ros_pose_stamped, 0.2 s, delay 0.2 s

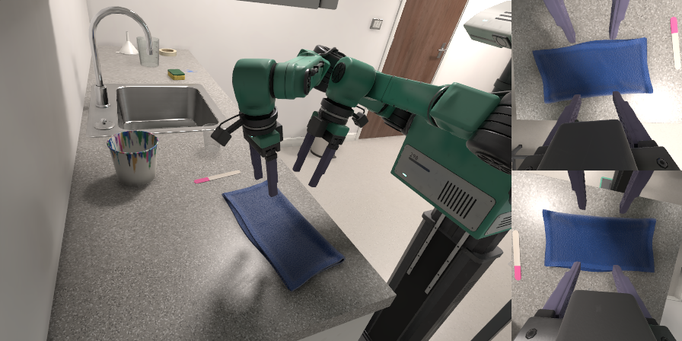R 490 -129 141, -24 -2 -97, -10 100 0, 54. L 383 -138 141, 24 2 -97, 11 -99 0, 54. Camera 749 336 507, -38 -75 -54, -92 37 12
right_pose: {position: {x: 0.4896, y: -0.1288, z: 0.1407}, orientation: {x: 0.049, y: -0.991, z: 0.004, w: 0.123}}
right_gripper: {position: 0.0541}
left_pose: {position: {x: 0.3830, y: -0.1383, z: 0.1410}, orientation: {x: -0.991, y: -0.053, z: -0.120, w: 0.006}}
left_gripper: {position: 0.0537}

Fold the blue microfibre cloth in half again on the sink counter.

right_pose: {position: {x: 0.4890, y: -0.1256, z: 0.0855}, orientation: {x: 0.053, y: -0.991, z: 0.008, w: 0.121}}
left_pose: {position: {x: 0.3843, y: -0.1363, z: 0.0853}, orientation: {x: -0.991, y: -0.058, z: -0.120, w: 0.007}}
